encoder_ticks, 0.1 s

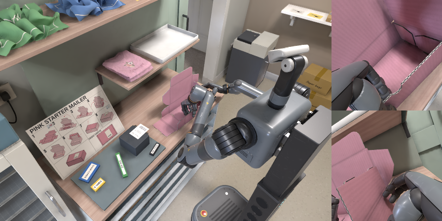R joints -3 37 -8 109 95 -35 5, 547 -163 920, 11 91 -41, 97 -2 22, 51, tips 13 10 123, 26 79 125, 6 77 125, -15 75 121. L joints 27 14 -46 108 12 -100 54, 490 -8 892, -25 1 -97, -97 5 25, 0, tips 16 -22 122, 23 -37 119, 6 -39 119, -13 -47 121. Torso joints 683. Base. Camera -210 750 1933, 55 -44 -71, -62 -78 0
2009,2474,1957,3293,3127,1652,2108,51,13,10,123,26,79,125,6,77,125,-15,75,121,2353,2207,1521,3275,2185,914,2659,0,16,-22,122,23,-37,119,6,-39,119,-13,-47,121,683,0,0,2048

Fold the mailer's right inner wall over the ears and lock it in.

1979,2419,1981,3300,3174,1657,1943,35,17,22,124,26,72,125,6,73,125,-15,72,121,2353,2206,1517,3265,2184,925,2661,0,19,-48,115,23,-31,115,6,-39,119,-13,-47,121,682,0,0,2048
